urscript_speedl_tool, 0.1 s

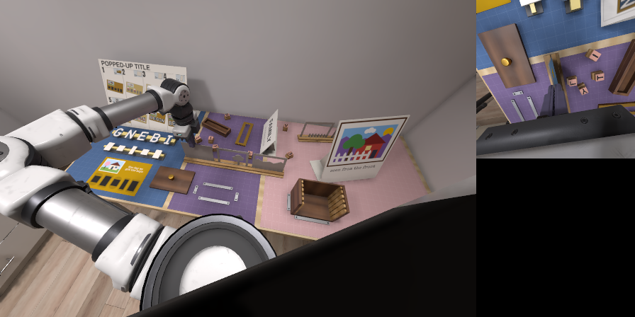R -183 511 434, 0 100 -2, 18 2 98, 1. Base. Head -18 55. Camera 622, 0 82 58, 100 0 0

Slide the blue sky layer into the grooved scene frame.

speedl(in_tool([0.000, 0.000, -0.173, 0.00, 0.00, 0.00]), a=5)
rq_move(255)
set_base([0.000, 0.000, 0.00])
set_head([0.00, 0.00])
